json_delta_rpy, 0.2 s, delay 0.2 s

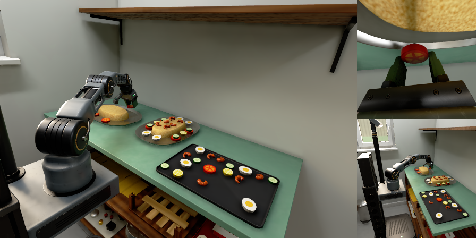R 670 363 71, 42 6 -91, -14 99 0, 46. Base. Camera -196 -584 495, 78 51 -38, 57 -82 8

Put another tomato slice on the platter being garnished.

{"arm": {"position": {"x": -1.0, "y": -2.4, "z": -12.8}, "grip": 0.48}}
